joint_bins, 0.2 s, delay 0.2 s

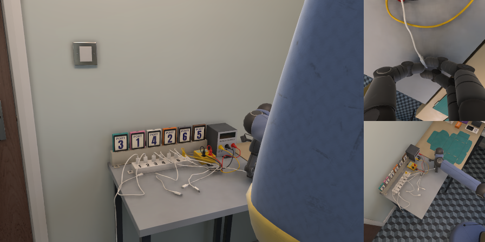R joints 13 15 23 79 55 -108 5, 624 -643 12, 0 12 -99, 9 -99 -12, 0, tips 0 -11 158, 15 10 160, -15 1 159. Torso joints 936. Base. Camera 47 349 602, 67 -67 -31, -70 -72 4

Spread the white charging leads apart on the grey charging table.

131 124 134 125 133 122 135 0 128 128 128 128 128 128 128 128 128 128 128 128 128
